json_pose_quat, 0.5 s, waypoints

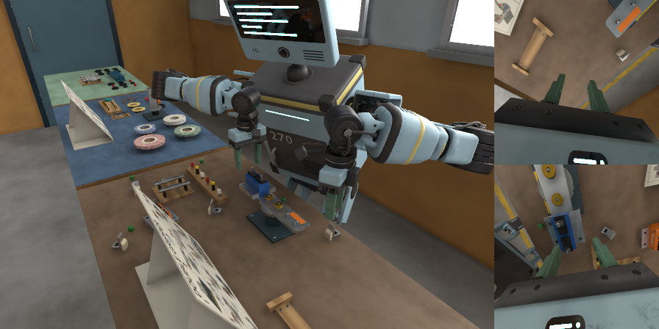R 313 -41 187, 0 0 -100, 95 -33 1, 60. L 434 319 228, 1 0 -100, -99 -12 -1, 44. Base. Camera 1065 596 701, -67 -57 -47, -64 77 -3
{"right": {"position": [0.313, -0.041, 0.187], "rotation": [0.003, 0.815, 0.580, 0.000], "gripper": 0.060}, "left": {"position": [0.434, 0.319, 0.228], "rotation": [0.003, -0.750, 0.662, -0.003], "gripper": 0.044}, "base": [0.000, 0.000, 0.000]}

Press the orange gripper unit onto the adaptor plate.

{"right": {"position": [0.458, -0.164, 0.176], "rotation": [0.005, 0.788, 0.615, 0.002]}, "left": {"position": [0.434, 0.318, 0.229], "rotation": [0.002, -0.893, 0.451, -0.006]}}
